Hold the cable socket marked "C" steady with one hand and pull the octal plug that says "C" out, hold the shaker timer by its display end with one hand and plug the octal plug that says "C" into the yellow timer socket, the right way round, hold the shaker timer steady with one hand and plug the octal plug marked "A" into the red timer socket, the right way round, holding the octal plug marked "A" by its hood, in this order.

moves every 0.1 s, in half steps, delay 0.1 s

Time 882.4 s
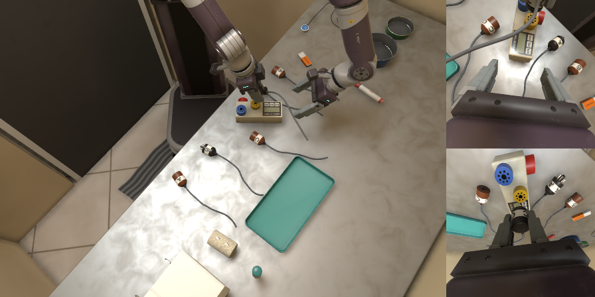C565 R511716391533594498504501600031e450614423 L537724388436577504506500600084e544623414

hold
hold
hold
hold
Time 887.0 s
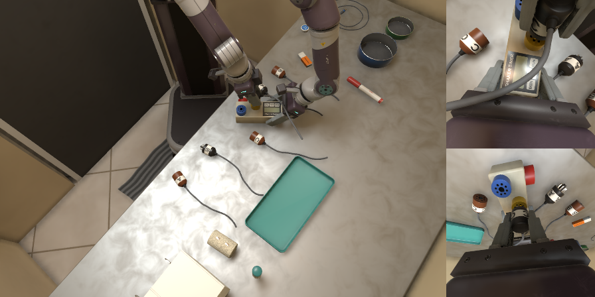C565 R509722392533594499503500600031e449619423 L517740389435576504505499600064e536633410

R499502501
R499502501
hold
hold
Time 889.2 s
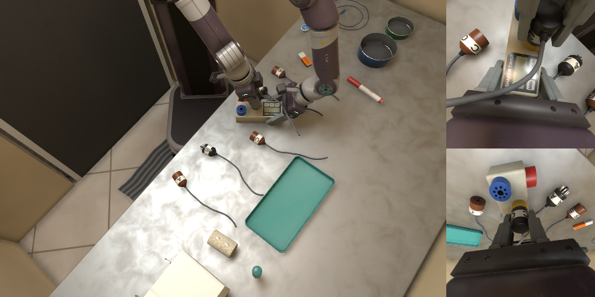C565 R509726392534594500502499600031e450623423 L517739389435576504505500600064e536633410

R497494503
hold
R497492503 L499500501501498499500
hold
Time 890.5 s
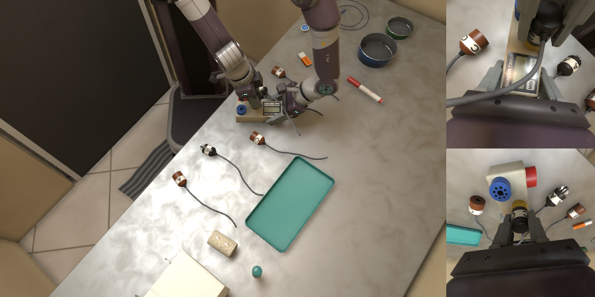C565 R510725392534594500501500600031e450622423 L517739389435576504505500600072e536633410

hold
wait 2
L510494501501498499500
R497496503500500500521 L527486500
L552472499
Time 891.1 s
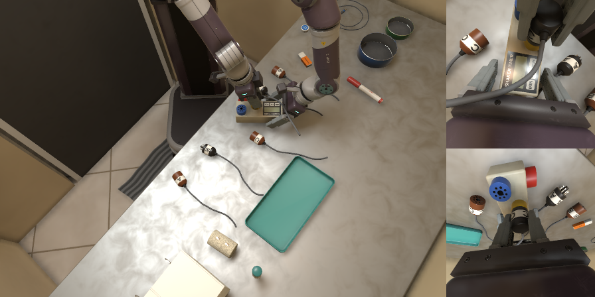C565 R510725392534594500501500600031e450622423 L518739389435576504504499600084e537632410

R497496503 L574462499
R493490502 L581458497500494500500
R490478502 L573460496500484500500
R482456505499494501500 L549470493500464497500
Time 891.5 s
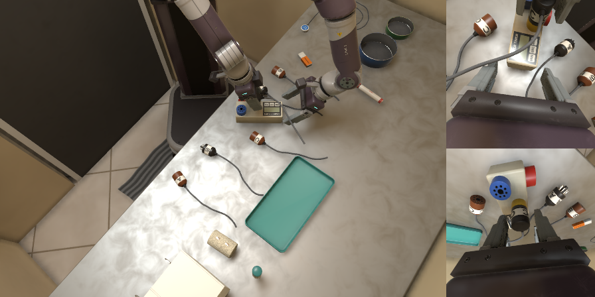C565 R509724392534594500502500600052e449620423 L534731388435576501501499600084e545629415

R475440510496486502500 L528480493501444496500
R481456518489466503500 L518484492501434496500
R490482526483446507500 L519482493503434497500
R499502528481436509500 L521482492504434498500
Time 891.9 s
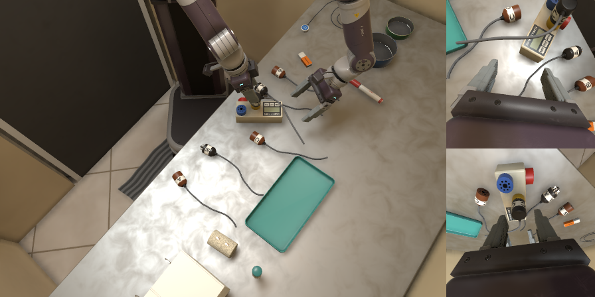C565 R506715395532595500484506599052e447611425 L540727385442578476461499592084e548621421

R504508528479436511500 L522480490504434498500
R503512527481436509500 L521480492506434500500
R503512527481436509500 L517476493507434501500
R501514525479436508500 L512474495509434502500
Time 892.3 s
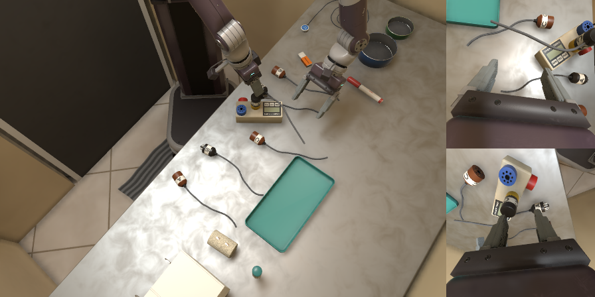C565 R507717400525597500440516578052e450613429 L545724383459580455422496563084e547612425

R503514524479436508500 L510472495509434502497
R504514522479436508500 L507472495510434504500
R505514524479436508500 L504472496510436507500
R505514524479436508500 L501472496512436508500
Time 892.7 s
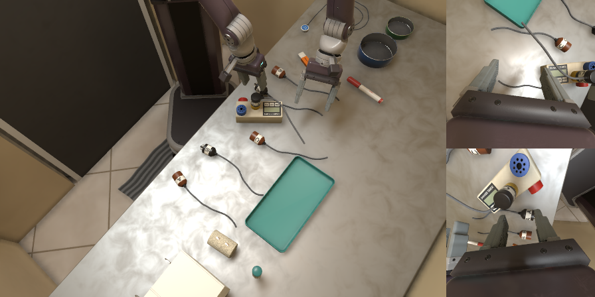C565 R508720404520598496413520544052e452615431 L548719382479582447403491525081e543605426

R505512521482440508500 L500472497512440508500
R504508514488462505500 L499482499507462504500
Re510496501 L499492501501486501500e490494499
R500498503499496499503 L499496501501496501500
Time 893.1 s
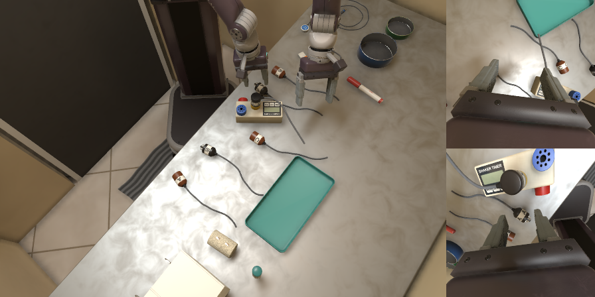C565 R509723408517598491402518503052e455616435 L548714381497586449402486483081e535598425

R500504508493478502500 L501488499504480504500
R502512518486452506500 L499482499510460507500
R504512522481438509500 L496480502510460507500
R505512521479436508500 L494484503506472505500
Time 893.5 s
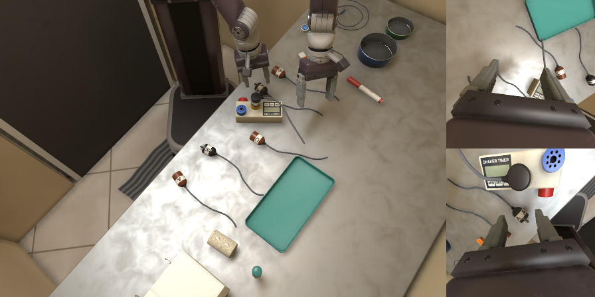C565 R510725410517598489403514479055e457617437 L549712381503588453408484464081e531594423

R507512522481438507500 L499490501503486503500
R508512521481444507500
R505508515485456505500
R502506510492472503500e510500507
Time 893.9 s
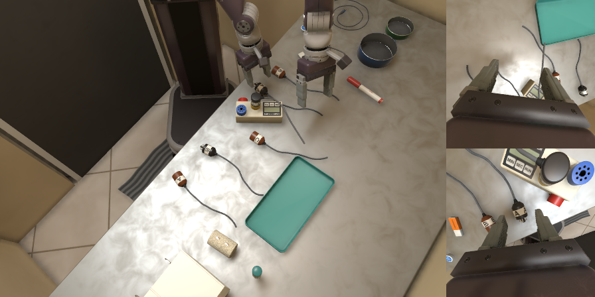C565 R512728415517597482421503439055e458619441 L549710381505589455412483456081e530593423

R497502506496486502500e509498502 L496498502
hold
R499498501
hold
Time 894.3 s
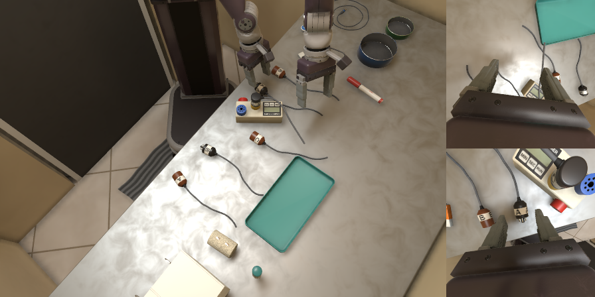C565 R512728415518596481427500431055e459619441 L548711381505589455412483456081e530593423

R499498501500500500496
R500508500
R501518499
R501514499e511514494
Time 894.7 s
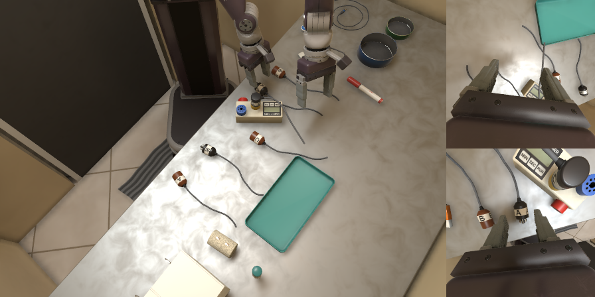C565 R512730415518597481427500431051e460621441 L548711381505589455412483456081e530593423

hold
hold
hold
hold
R497500500500500500497
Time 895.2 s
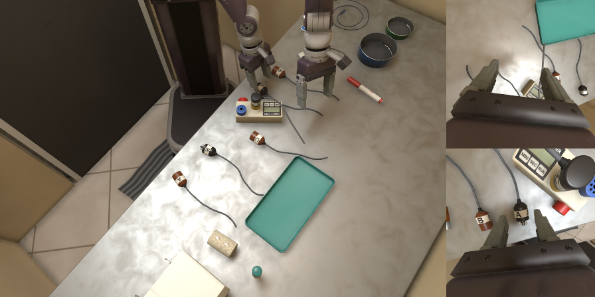C565 R513731415518597481427500431051e461621441 L548711381505589455412483456081e530593423

R501514499
R505534494e548504479
R507542493
R504538496
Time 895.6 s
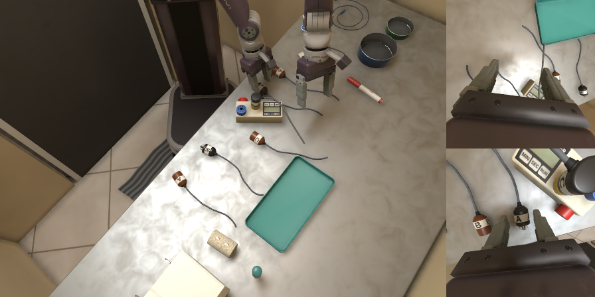C565 R514737413517597481427500431048e466624438 L548711381506589455412483456081e530593423

R503526497
R500518500
R500508500
hold
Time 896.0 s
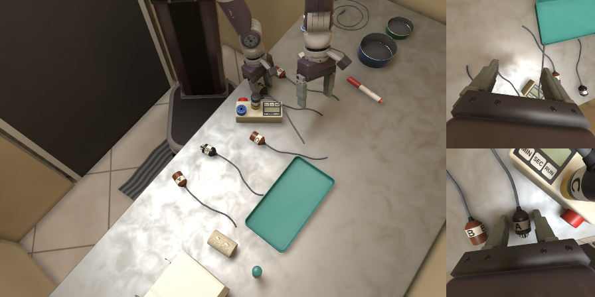C565 R515742413518597481427500431048e467629438 L548710381505589455412483456081e530593423

hold
hold
hold
R497498503500500500460
R497498503500500500460
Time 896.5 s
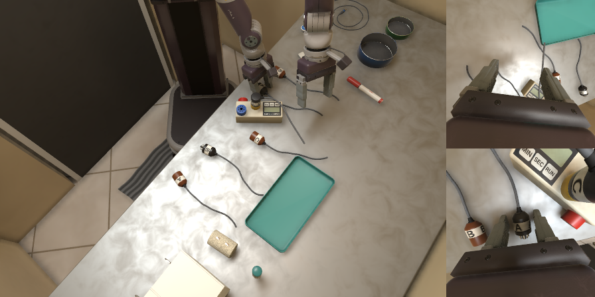C565 R515742413518597481427500431040e467629438 L548711381505589455412483456081e530593423

R497498503500500500460
hold
R497496500
R497488500
R499474501
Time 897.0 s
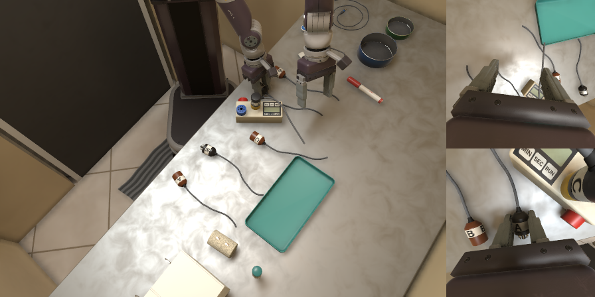C565 R515741413518597481427500431031e467628437 L548711381505589455412483456081e530593423

R497446503
R497418503
R494410500505510494500
R490418499514522488500
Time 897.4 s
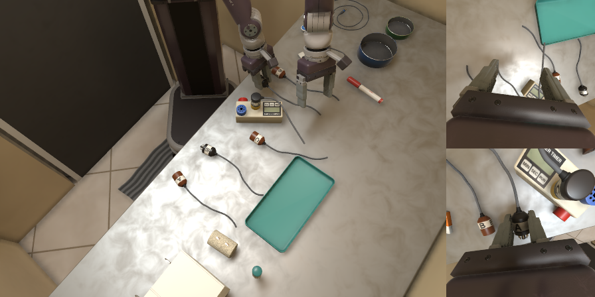C565 R515729413519596481427501432031e467618437 L548711381505589455412483456081e530593423

R487434494519538482500
R485448489520552475500
R482458484517558472500
R478462477513560474500
